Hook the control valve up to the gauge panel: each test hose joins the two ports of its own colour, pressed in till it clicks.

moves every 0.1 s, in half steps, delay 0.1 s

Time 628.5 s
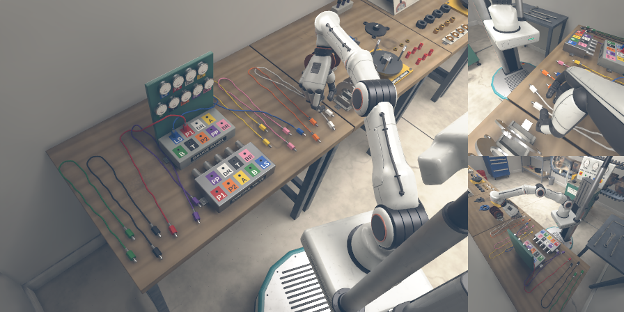C555 R600758490540590485440514421016t524540654i524593657m509562605r486557594l470556584e606683427

R516536492i501495500
R513526494t500501500i500495500
R508514495t500502500i500495500
Rt500503500i501495500
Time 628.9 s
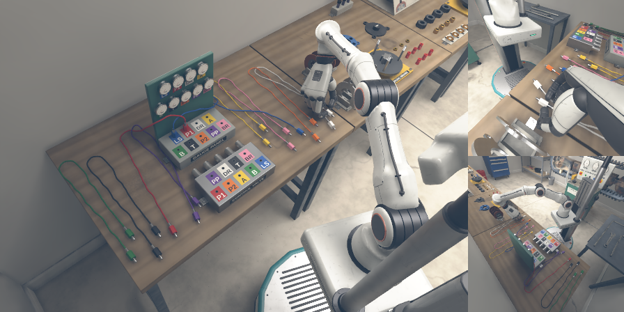C555 R603765489540590485440514421011t525543654i525588657m509562605r486557594l470556584e607683428

R503502498t500504500i501495500
Rt500504500i500495500
Rt500504500i500495500
Rt500504500i500496500
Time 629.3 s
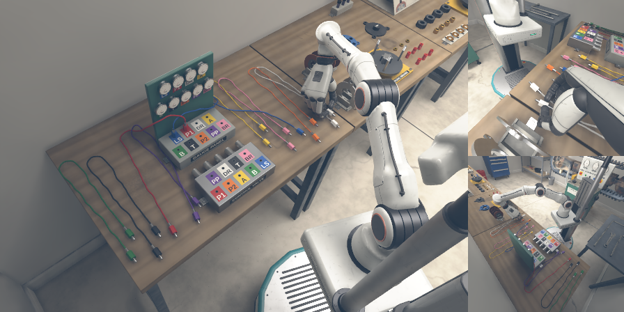C555 R604766489540590485440514421004t524547654i526582656m509562605r486557594l470556584e608683428

Rt501504498i501496498
Rt502514493i503486492m500500496r500500497l500500497
Rt503523488i505478487m500499495r500500496
Rt503526486i505476485m500500495r500500496l501501496
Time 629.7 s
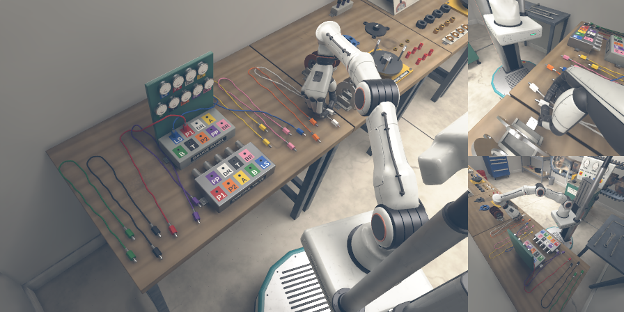C555 R604766489540590486440514421001t525549654i526580656m509562604r486557593l470556584e608683428

Ri505476485m500500495r500500496l501501496
Rt503527486m500500495r500500496
Ri505475485m500500496r499501496l500501497
Rm500500496r499501496l500501497
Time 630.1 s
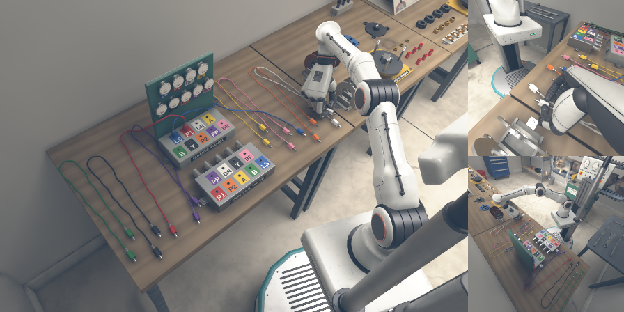C555 R604766489540590486440514421000t524549655i526579657m509561596r486557587l470557578e608683428

Rt504527485i505475484m500500496r500501496l500501497
Ri505474483m500501496r500501496l500501497
hold
Rt504528484m500502498r499502498l500501498
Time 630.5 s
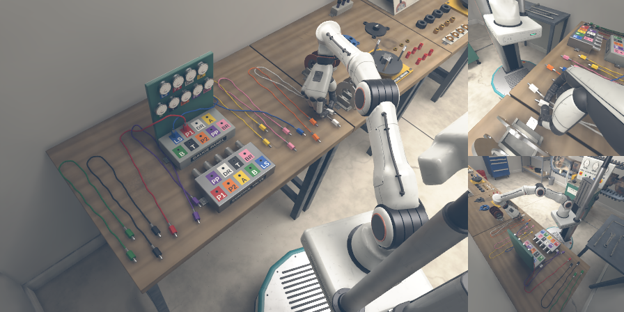C555 R604766489540590486440514421000t524549655i526579657m509562591r486558582l469558574e608683428

hold
hold
Rr500502499
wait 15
R504500495
R506496494
R507486493
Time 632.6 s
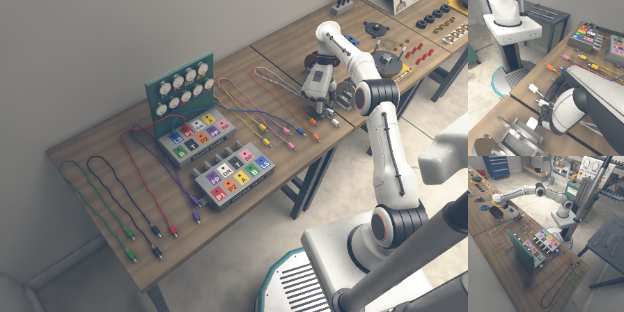C555 R604766489540590486440514421001t524549655i526579657m509564590r486561580l469559572e608682427

R506472491501500502500
R490458488504500507500
R469448484507498512500
R439444477514496522500
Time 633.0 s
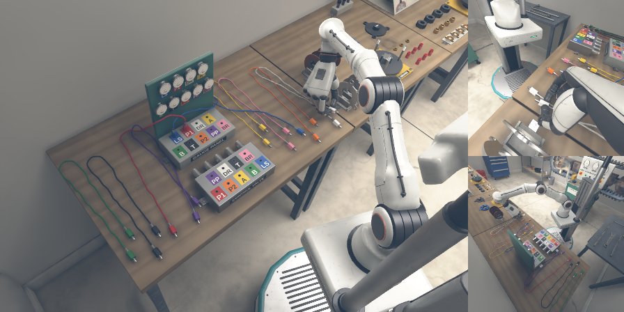C555 R604761487538591487440514421001t524550655i526579657m509564590r486561580l469559572e609677425

R414444471519496531500
R395446469525496536500
R385452468525496541500
R382458466528494544500
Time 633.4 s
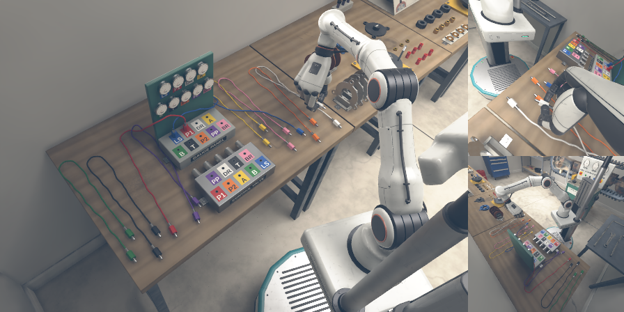C555 R585750482519598501440513421001t525550655i526579657m509564590r486561580l469559572e607659412

R382466466528494544500
R379474465525494543500
R376484464525494543500
R376492464528494544500
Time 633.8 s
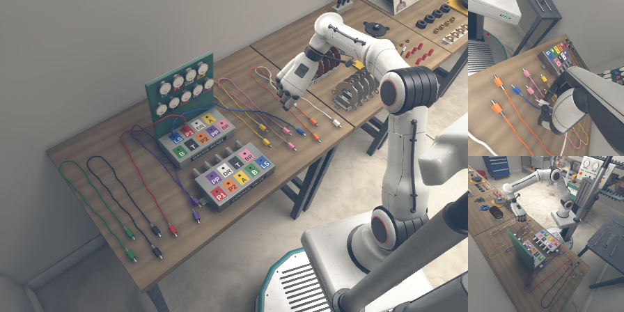C555 R561743477492598520440511421001t525550655i526579657m509564590r486561580l469559572e605645396

R378496463528496544500
R378496463526494545500
R379494465526494545500
R376490464529494546500
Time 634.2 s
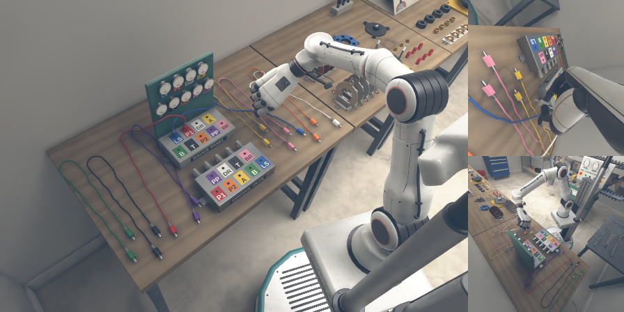C555 R529741470459583539441508420001t525550655i526579657m509564590r486561580l469559572e604639386

R378484463529494546500
R379482465528492544500
R380480467528492544500
R389486473525494541500
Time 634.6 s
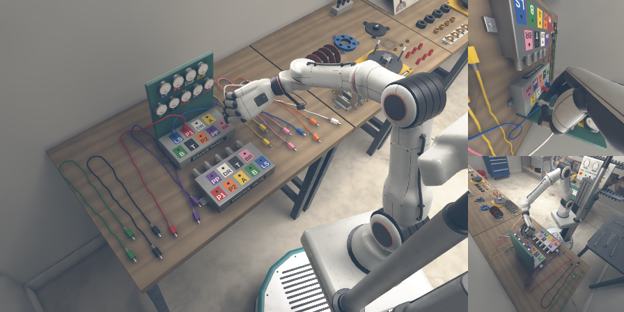C555 R500736463435556551442506419001t525550655i526579657m509564590r486561580l469559572e599638382

R400496480522496536500
R424506491516496525500
R447514498510496515500
R472514504504498510500
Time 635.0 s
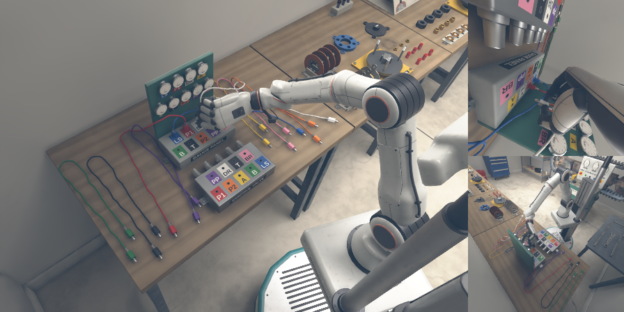C555 R478734459423531556443506418001t525550655i526579657m509564590r486561580l469559572e591642385

R488510503501498506500
R497504502
hold
hold
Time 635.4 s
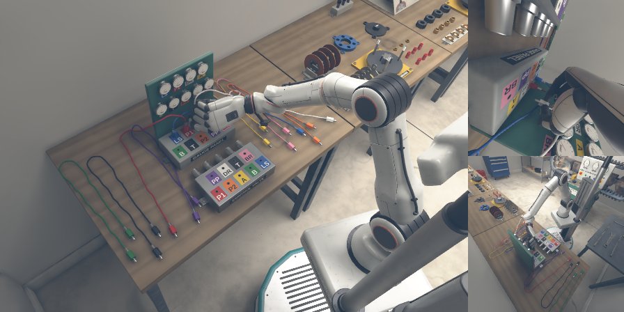C555 R473737459421527556443505418001t525550655i526579657m509564590r486561580l469559572e588646389

hold
hold
hold
R504496500
hold
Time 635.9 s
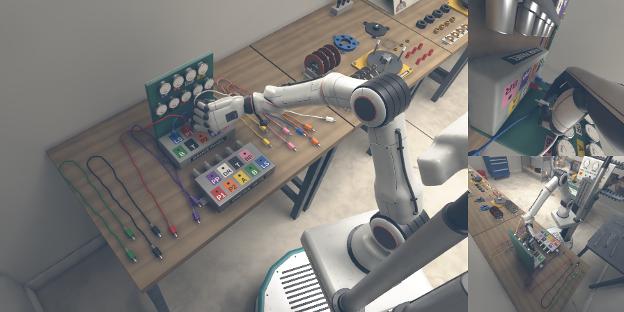C555 R473737459421527555444505418000t525550655i526579657m509564590r486561580l469559572e587646389

hold
R503496498
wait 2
R503512498
R503528498498500501500
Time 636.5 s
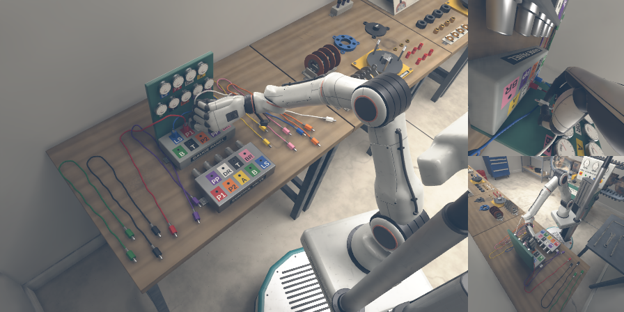C555 R474737460421527555444505418000t525550655i526579657m509564590r486561580l469559572e588646389

R505534497
R506530499498500501500
R503518498
hold
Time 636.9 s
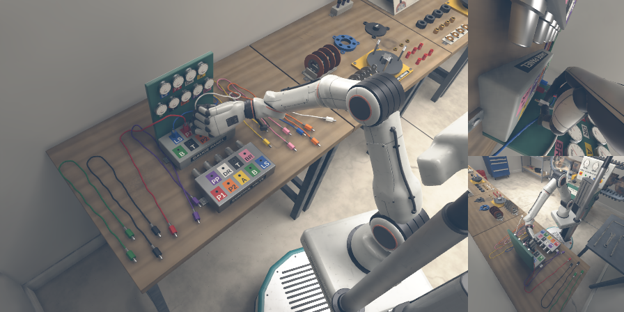C555 R474744459421527555444503418000t525550655i526579657m509564590r486561580l469559572e586649392

hold
hold
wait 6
R504498500
R504504500
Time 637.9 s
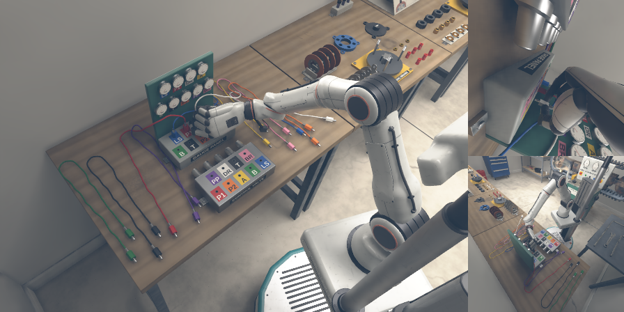C555 R474745459421528555444503417000t525550655i526579657m509564590r486561580l469559572e585649392

R503512498499500503500
R503518498
R505518497
R505512497
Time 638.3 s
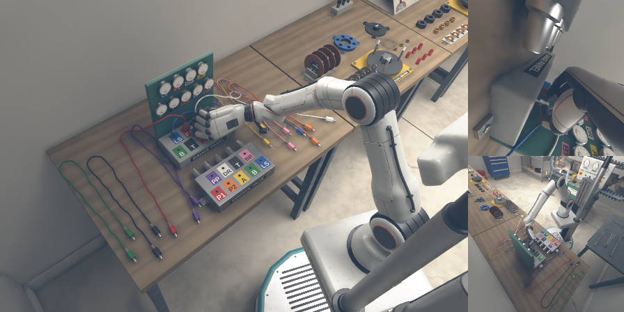C555 R474747459421527555444502417000t525550655i526579657m509564590r486561580l469559572e585650394

hold
hold
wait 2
R506508499
R506514499
